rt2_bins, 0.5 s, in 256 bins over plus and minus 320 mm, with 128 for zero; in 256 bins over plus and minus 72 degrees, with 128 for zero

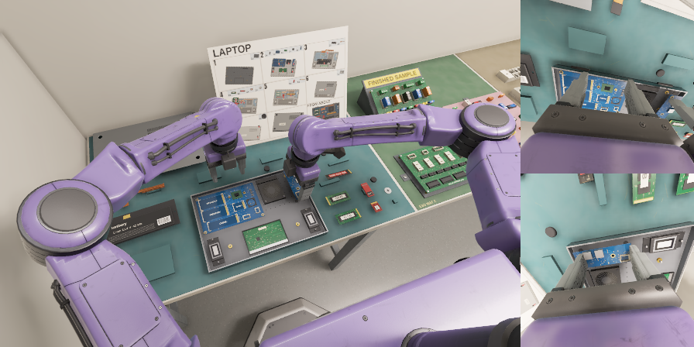R 461 -69 42, 0 0 -100, -100 -1 0, 77. L 538 109 73, 0 0 -100, 2 -100 0, 67. Base. Camera 123 174 712, 50 -19 -84, -33 -95 2

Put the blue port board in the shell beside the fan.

0 128 128 124 129 128 128 61 128 128 128 128 128 128 74 128 128 128
